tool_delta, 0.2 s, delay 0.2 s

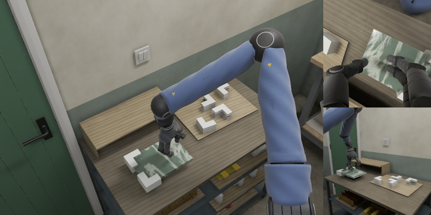R 5 1175 922, 13 98 16, -56 21 -80, 48, tips 0 -36 176, 15 34 178, -15 35 178. Base. Camera 1305, -3 71 71, 100 4 0

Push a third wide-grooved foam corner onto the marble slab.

R501407519502504522502t500499500i500501500m500500500 B500500500
